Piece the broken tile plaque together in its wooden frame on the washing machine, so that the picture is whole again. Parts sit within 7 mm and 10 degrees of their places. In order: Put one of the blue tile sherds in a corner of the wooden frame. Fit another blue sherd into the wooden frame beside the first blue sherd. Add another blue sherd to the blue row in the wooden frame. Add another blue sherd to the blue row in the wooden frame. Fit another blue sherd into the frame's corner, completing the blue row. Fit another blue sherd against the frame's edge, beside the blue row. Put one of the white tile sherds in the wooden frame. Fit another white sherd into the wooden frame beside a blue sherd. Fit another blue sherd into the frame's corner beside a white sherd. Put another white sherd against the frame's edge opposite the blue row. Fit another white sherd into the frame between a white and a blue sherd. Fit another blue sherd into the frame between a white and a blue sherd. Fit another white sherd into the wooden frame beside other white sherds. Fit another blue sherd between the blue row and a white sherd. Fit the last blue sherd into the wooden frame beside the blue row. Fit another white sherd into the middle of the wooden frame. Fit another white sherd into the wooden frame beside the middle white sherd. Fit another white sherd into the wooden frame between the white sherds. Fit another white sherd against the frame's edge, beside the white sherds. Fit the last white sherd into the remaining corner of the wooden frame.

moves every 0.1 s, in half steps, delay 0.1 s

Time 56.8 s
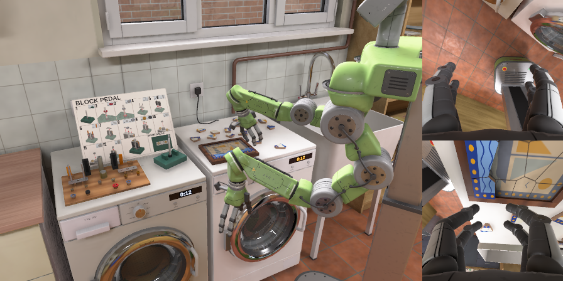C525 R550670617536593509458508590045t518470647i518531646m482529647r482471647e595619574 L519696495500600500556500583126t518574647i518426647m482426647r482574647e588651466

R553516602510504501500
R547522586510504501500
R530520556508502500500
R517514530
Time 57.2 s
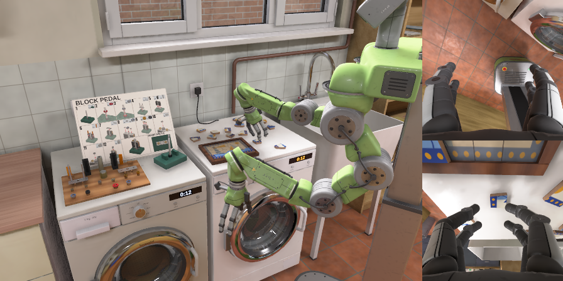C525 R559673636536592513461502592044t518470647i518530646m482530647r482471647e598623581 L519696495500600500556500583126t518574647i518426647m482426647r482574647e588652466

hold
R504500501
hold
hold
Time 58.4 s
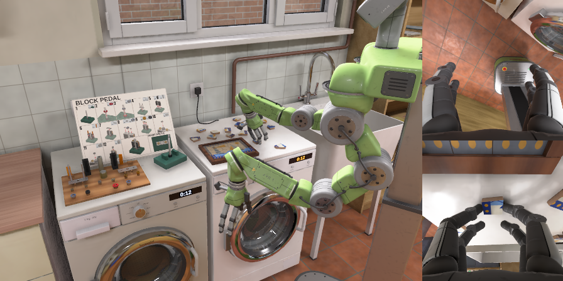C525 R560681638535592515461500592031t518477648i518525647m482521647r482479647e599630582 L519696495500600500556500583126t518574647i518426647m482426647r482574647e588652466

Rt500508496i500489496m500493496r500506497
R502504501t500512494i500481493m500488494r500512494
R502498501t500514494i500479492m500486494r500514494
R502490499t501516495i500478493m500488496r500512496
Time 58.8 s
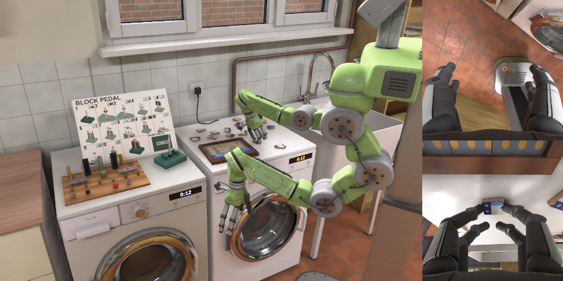C525 R560681639536592516461500592030t518478646i518524646m482508642r482492642e599629582 L519696495500600500556500583126t518574647i518426647m482426647r482574647e588652466

R501474496500498500500t501513496i500481494m500497499r500503499
R497460495500492500500t500509498i500487497m500505503r500495503
R491454489498474499500t500507498i500489497m500506502r500494502
R481460480496454499500
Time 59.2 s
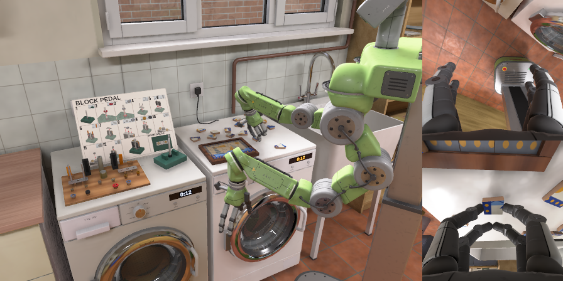C525 R559675638535592517457500590030t519478647i518525646m482508643r482491643e599627582 L519696495500600500556500583126t518574647i518426647m482426647r482574647e588652466

R471474471494432498500m500503501r500497501
R462486465494416498500e515508461
R457494461493406496500t500509497i500486496m500499500r500501500e518512459
R456498459493404496500t500511497i500484496m500496499r500504499e519512462 Le498500499
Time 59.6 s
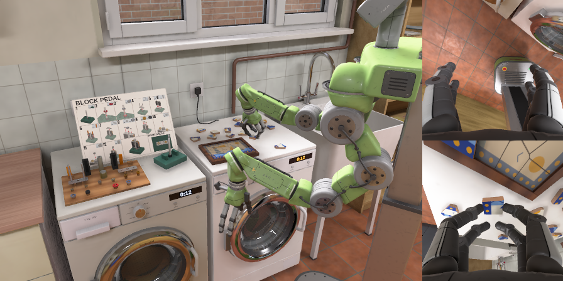C525 R551671632523593530414505550030t519478647i518525646m482512644r482487644e602627573 L519696495500600500556500583126t518574647i518426647m482426647r482574647e588651466

R454502456493404494500t500512496i500482495m500494498r500506498
R454504456495408495500t500513495i500480494m500493497r500507497
R457506459496416493500t500515495i500478493m500494497r500506497
R466506466498428493500i500478492m500495497r500505497
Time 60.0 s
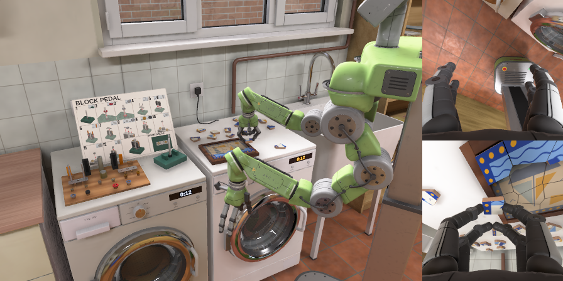C525 R542671624507593536401509495030t519478647i518524647m482507642r482493642e605630568 L519696495500600500556500583126t518574647i518426647m482426647r482574647e588652466

R478506475499450498500r500504498
R489506487498474499500m500496498
R497504495500490500500t500513496i501481494m500499500r500501500
R501500498500498500500t500509497i501487496m500505502r500495502
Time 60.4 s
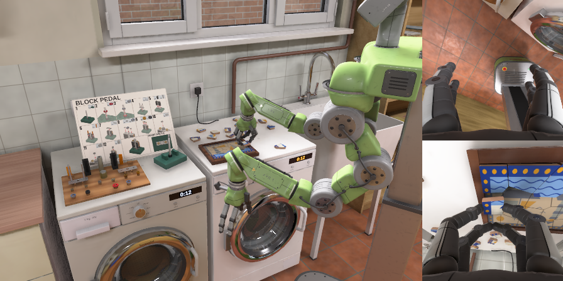C525 R538673620498593536407512465029t519478647i518524647m482506641r482493641e607632565 L519696495500600500556500583126t518574647i518426647m482426647r482574647e588652466

R502500499t500507498i501489497m500506503r500494503
Ri501489497
Ri501489497
Ri501489497m500501500r500499500
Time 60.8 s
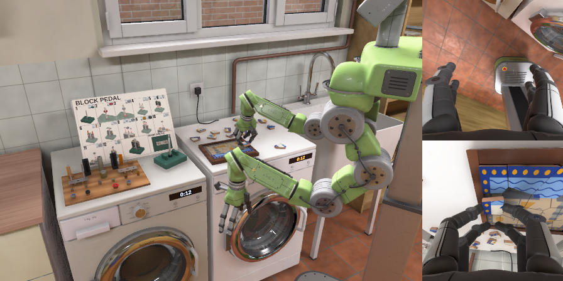C525 R538673620498593536407512464030t519478647i518524647m482512644r482488644e607632565 L519696495500600500556500583126t518574647i518426647m482426647r482574647e588652466

hold
R502500501501498502500
R500504500501496502500
R502508501
R502510501
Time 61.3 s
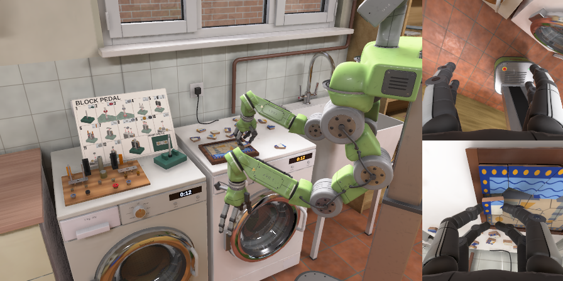C525 R537674620496593536408511463030t519478647i518524647m482512644r482488644e608633565 L519696495500600500556500583126t518574647i518426647m482426647r482574647e588652466

R502514501502500501500i501489497
R502512501i501489497
R502510499i501489497
R502504499i501489497
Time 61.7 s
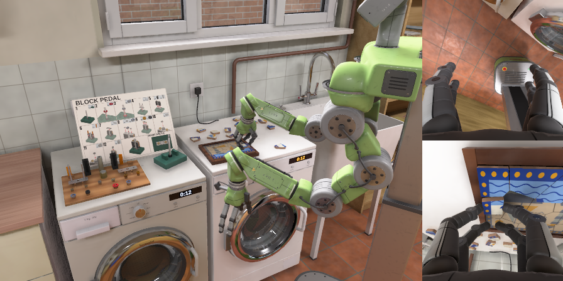C525 R538677620496593537408511463030t519478647i518524647m482512644r482488644e608634565 L519696495500600500556500583126t518574647i518426647m482426647r482574647e588652466

R505502497i502489497
Rt500506498i501492498
Rt500502499i500497499
R502498499502500501500t500499500i500501500
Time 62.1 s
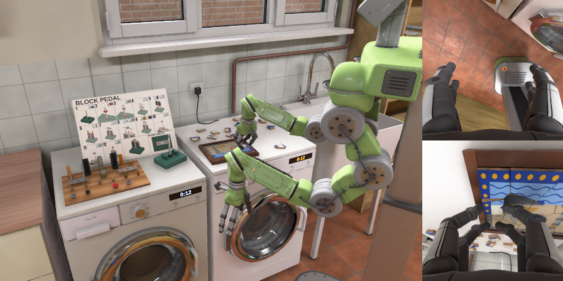C525 R538677620496593537408511463031t519478647i518525647m482512644r482488644e609635565 L519696495500600500556500583126t518574647i518426647m482426647r482574647e588652466

Rt500499500i500501500m500502500r500498500
Rt500498500i500502500m500503500r500497500
R501494498t500498500i500502500m500504500r500496500
R502490499t500495500i500505500m500508501r500492501
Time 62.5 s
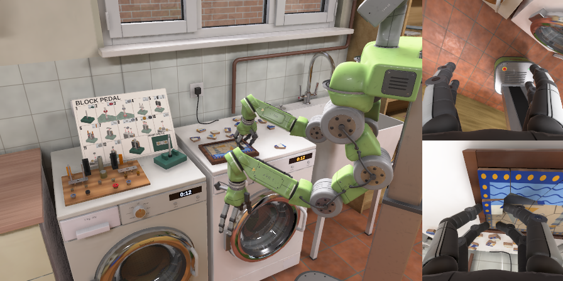C525 R538677620496593538408511463035t519475647i518527647m482514644r482486644e609635564 L519696495500600500556500583126t518574647i518426647m482426647r482574647e588652466

R504480499t500494500i500506500m500513502r500488502
R508474500i500503500m500512502r500488502
R506480502i500500499m500509502
Ri500498500m500505501r500495501e497512503
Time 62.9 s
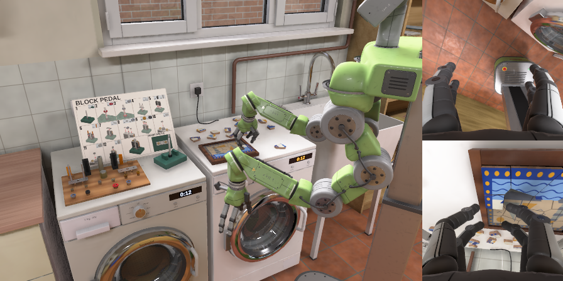C525 R539673620496592538408511463046t519470647i518532647m482526646r482474646e609634564 L519696495500600500556500583126t518574647i518426647m482426647r482574647e588652466

Rt500501500i500499500e495528505
R504498499t500500499i500501500m500503500r500497500
R524488503499498502500t500494499i500506500m500507500r500493500
R555480505499496504500m500507500
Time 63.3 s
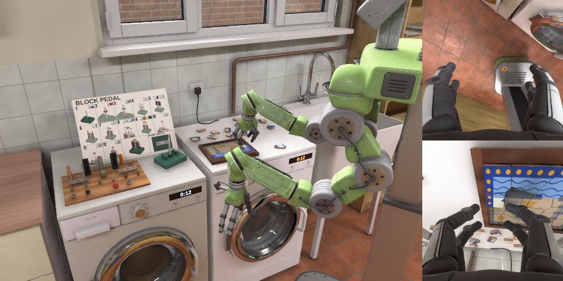C525 R539673620496593538408511463045t519470647i518531647m482530647r482470646e609636565 L519696495500600500556500583126t518574647i518426647m482426647r482574647e588652466

R587480510500494508500
R608488514500494508500
R620502517498494508500
R622512517498494508500
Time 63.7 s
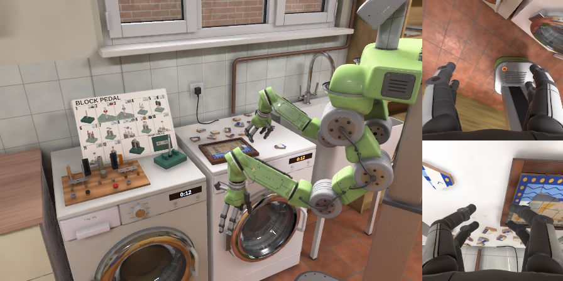C525 R557669622489592537409506459056t519463646i518536647m482536646r482465646e622639561 L519696495500600500556500583126t518574647i518426647m482426647r482574647e588652466

R612520517498494506500
R598524515498496506500
R568520509499498504500
R540514505
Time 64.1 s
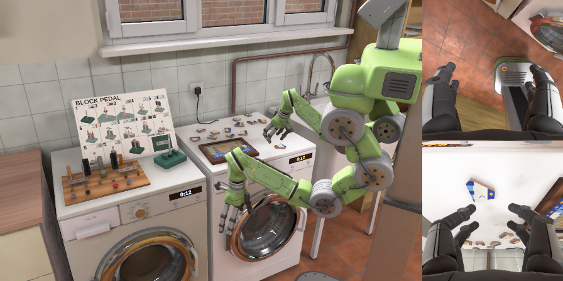C525 R578674626482592535411500455056t519463646i518536647m482536646r482464646e638644554 L519696495500600500556500583126t518574647i518426647m482426647r482574647e588652467

R516506500
R506502500500500500500
hold
hold
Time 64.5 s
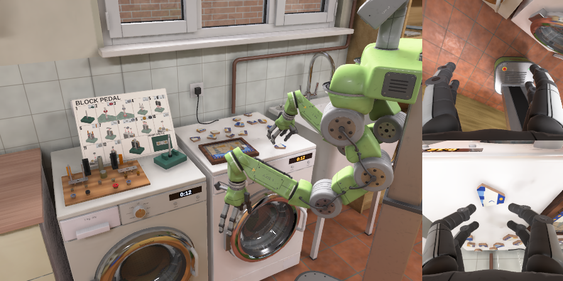C525 R581675626482592535411499455056t519463646i518536647m482536646r482464646e641645552 L519696495500600500556500583126t518574647i518426647m482426647r482574647e588652467

R501508498
R501518498
R502526499501500498500
R502524501t500502500i500497500m500497500r500503500
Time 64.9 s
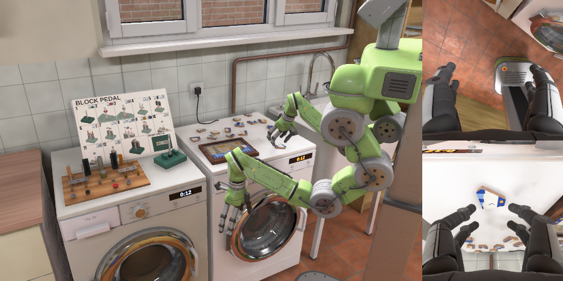C525 R581677626482592535411500455056t519463646i518536647m482536646r482464646e641646551 L519696495500600500556500583126t518574647i518426647m482426647r482574647e588652466

R500520500t500508500i500492500m500492500r500508500
R500512500498500499500t500512500i500488500m500488500r500512500
R502504499500500500500t500512500i500488500m500488500r500512500
Rt500502500i500499500
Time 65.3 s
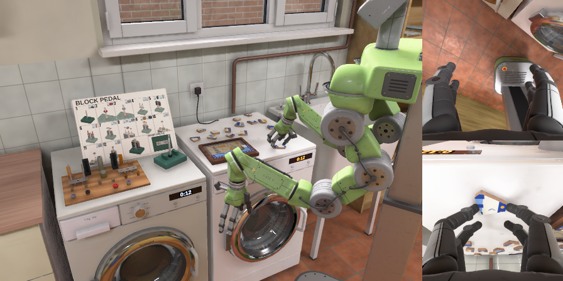C525 R581681626483592534411500455044t519471647i518531647m482526647r482475646e641647551 L519696495500600500556500583126t518574647i518426647m482426647r482574647e588652467

Rt500504499i500491498m500496499r500504499
Rt500509497i500482495m500491496r500509496
R502500499t500514496i500477493m500486494r500514494
R502492499
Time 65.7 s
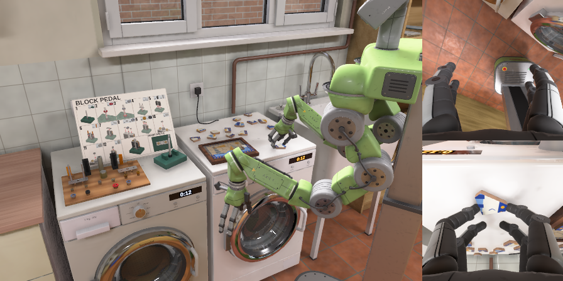C525 R581681626482592535411500455043t519472647i518530647m482518644r482482644e641648551 L519696495500600500556500583126t518574647i518426647m482426647r482574647e588652466

R499474498t500514496i500479494m500493498r500507498
R488460497t500510497i500485497m500504502r500496502e487496511
R460454493501500502500t500508498i500488498m500508504r500492504e473494524
R428460490m500507503e458490532
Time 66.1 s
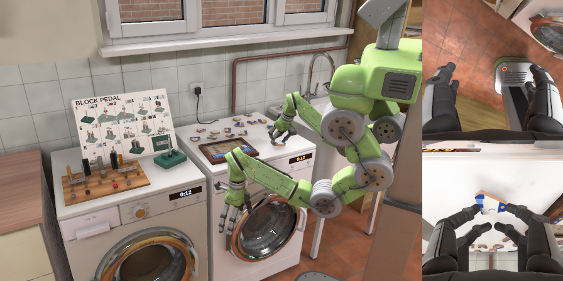C525 R579676626483592535411500455042t519472647i518530646m482512642r482489642e640647552 L519696495500600500556500583126t518574647i518426647m482426647r482574647e588653467

R392472484501500504500e440486537
R367486479500500506500i500487497r500499500e425488537
R355496478500500506500t500509498i500485497m500499499r500501499e413490538 Le500500500
R351498477500500506500t500511498i500483497m500497499r500503499
